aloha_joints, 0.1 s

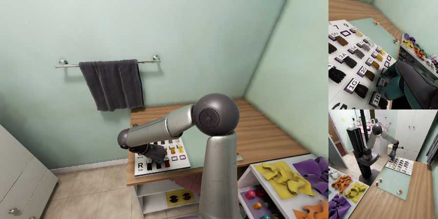R joints -4 32 46 107 -47 86 155, 395 155 38, 1 0 -100, 10 -100 0, 6, tips 14 33 123, 16 64 124, 7 45 64, -10 43 56, -22 42 51. Torso joints 521. Base. Camera 26 148 640, 79 -6 -61, -7 -100 0
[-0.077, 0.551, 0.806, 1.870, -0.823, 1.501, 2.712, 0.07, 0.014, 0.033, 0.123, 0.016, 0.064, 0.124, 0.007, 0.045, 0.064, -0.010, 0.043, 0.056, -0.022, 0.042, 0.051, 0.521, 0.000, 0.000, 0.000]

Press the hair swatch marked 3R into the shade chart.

[-0.084, 0.578, 0.792, 1.877, -0.834, 1.482, 2.724, 0.00, 0.021, 0.074, 0.102, 0.024, 0.024, 0.103, 0.007, 0.045, 0.063, -0.010, 0.043, 0.056, -0.021, 0.042, 0.051, 0.519, 0.000, 0.000, 0.000]
